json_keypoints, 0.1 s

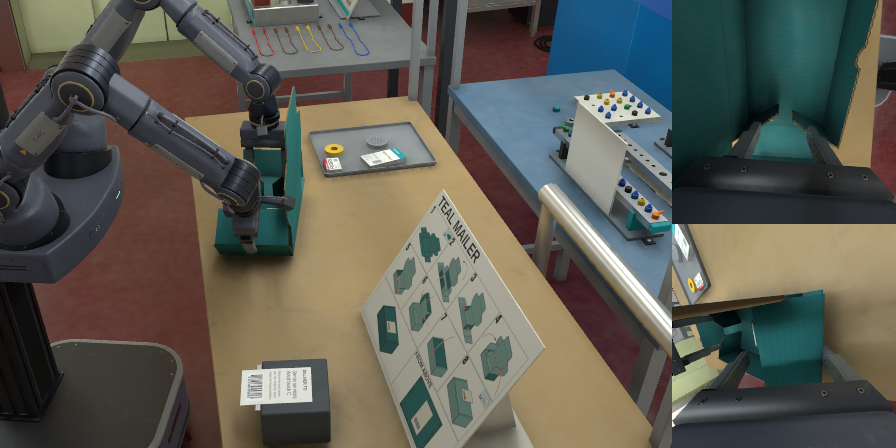R 529 -107 88, -2 58 -81, 2 -81 -58, 100. L 527 124 84, 1 0 -100, -100 -1 -1, 66. Base. Camera 799 -1392 977, -6 82 -56, 100 7 0
{"right": {"points": [531.3, -176.8, 185.9, 527.4, -58.4, 123.0, 530.3, -155.9, 53.5]}, "left": {"points": [526.2, 124.3, 203.7, 484.5, 124.1, 83.3, 570.1, 124.9, 84.1]}, "base": [0.0, 0.0, 0.000]}

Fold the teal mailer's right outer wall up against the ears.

{"right": {"points": [531.5, -164.0, 195.0, 527.7, -43.5, 136.4, 530.5, -138.2, 63.4]}, "left": {"points": [525.4, 124.0, 190.0, 483.0, 123.4, 70.0, 568.0, 124.1, 70.0]}, "base": [0.0, 0.1, 0.000]}
